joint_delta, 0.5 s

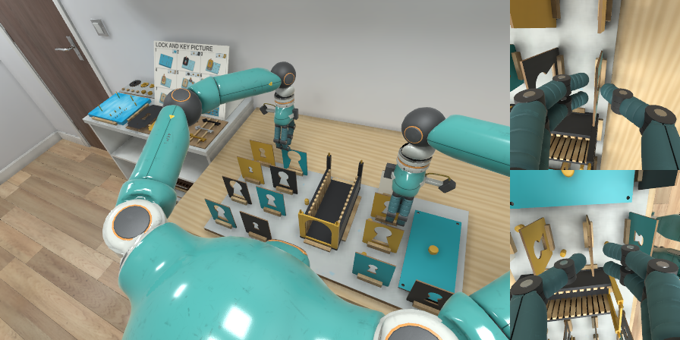R joints 112 70 -85 115 110 -84 -113, 405 -171 188, -11 1 -99, -99 -1 11, 18, tips 0 -18 146, 12 17 147, -12 17 147. L joints 110 49 -93 64 -69 86 35, 589 197 148, -11 -1 -99, 99 0 -11, 12, tips 0 15 145, 12 -15 146, -12 -15 146. Torso joints 449. Base. Camera -70 -161 798, 56 43 -71, 47 -87 -16

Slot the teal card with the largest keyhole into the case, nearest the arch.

R500500500500500500500501t500500500i500500500m500500500 L483498498505493481502498t500499501i500503501m500503501 B500500500
